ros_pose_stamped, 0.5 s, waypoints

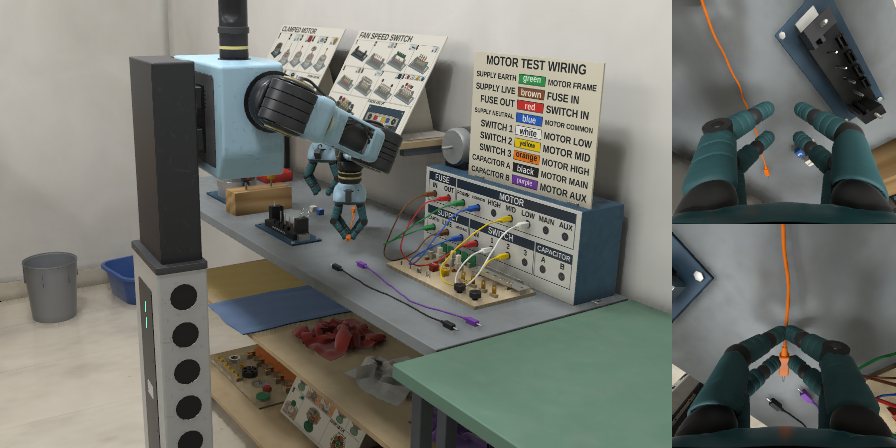R 401 132 849, 0 0 -100, 85 -53 0, 0, tips 18 -3 131, 19 7 132, -19 11 131, -19 -11 130. L 417 317 922, 0 0 -100, -79 61 0, 19, tips 18 18 131, 19 -18 131, -19 -18 131, -19 18 131. Base. Camera -537 -1624 1437, 44 86 -27, 89 -45 1
right_pose: {position: {x: 0.4010, y: 0.1323, z: 0.8488}, orientation: {x: 0.876, y: 0.483, z: 0.002, w: 0.001}}
right_gripper: {position: 0.0000}
right_thumb: {thumb_x: 0.0183, thumb_y: -0.0027, thumb_z: 0.1313}
right_index: {index_x: 0.0186, index_y: 0.0066, index_z: 0.1318}
right_middle: {middle_x: -0.0186, middle_y: 0.0108, middle_z: 0.1307}
right_ring: {ring_x: -0.0186, ring_y: -0.0106, ring_z: 0.1304}
left_pose: {position: {x: 0.4171, y: 0.3175, z: 0.9219}, orientation: {x: 0.440, y: -0.898, z: 0.000, w: 0.003}}
left_gripper: {position: 0.0193}
left_thumb: {thumb_x: 0.0182, thumb_y: 0.0179, thumb_z: 0.1310}
left_index: {index_x: 0.0186, index_y: -0.0176, index_z: 0.1310}
left_middle: {middle_x: -0.0186, middle_y: -0.0185, middle_z: 0.1313}
left_ring: {ring_x: -0.0186, ring_y: 0.0182, ring_z: 0.1310}
base: {forward: 0.0000, left: 0.0000, turn_left: 0.000}

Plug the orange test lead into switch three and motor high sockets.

right_pose: {position: {x: 0.3417, y: 0.0903, z: 0.8578}, orientation: {x: 0.822, y: 0.570, z: -0.001, w: 0.002}}
right_gripper: {position: 0.0005}
right_thumb: {thumb_x: 0.0183, thumb_y: 0.0245, thumb_z: 0.1126}
right_index: {index_x: 0.0186, index_y: -0.0320, index_z: 0.1011}
right_middle: {middle_x: -0.0186, middle_y: -0.0260, middle_z: 0.1040}
right_ring: {ring_x: -0.0186, ring_y: 0.0257, ring_z: 0.1048}
left_pose: {position: {x: 0.4488, y: 0.2616, z: 0.9215}, orientation: {x: 0.436, y: -0.900, z: -0.002, w: 0.000}}
left_gripper: {position: 0.0191}
left_index: {index_x: 0.0186, index_y: -0.0182, index_z: 0.1311}
left_middle: {middle_x: -0.0186, middle_y: -0.0180, middle_z: 0.1313}
left_ring: {ring_x: -0.0186, ring_y: 0.0180, ring_z: 0.1309}
base: {forward: 0.0001, left: 0.0000, turn_left: 0.000}
